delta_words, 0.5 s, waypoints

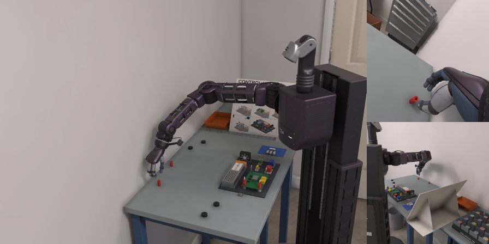R -163 925 1527, 0 100 0, -64 0 -77, 28, tips 13 19 104, 20 60 105, 6 60 105, -9 34 56, -18 32 50. Base. Camera 992, -2 41 91, 100 5 0

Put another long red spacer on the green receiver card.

R right 1 down 43 away 1 tipaway 0 close 1t500500500i500500500m500500500r500500500l500500500 B500500500
